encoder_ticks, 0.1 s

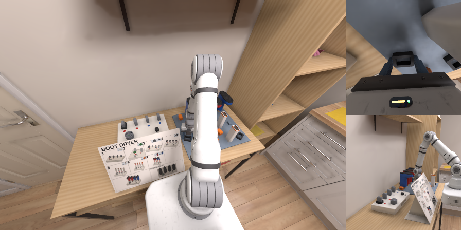R joints 19 43 124 4 23 5, 423 -120 28, -15 8 -99, -47 -88 0, 55. Torso joints 581. Base. Head -17 47. Camera 0 127 792, 65 -20 -73, -29 -96 0
2265,2534,3461,2089,2307,2110,55,581,0,0,2048,1855,2583

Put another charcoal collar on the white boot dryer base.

2264,2525,3463,2089,2314,2112,49,582,0,0,2048,1855,2583
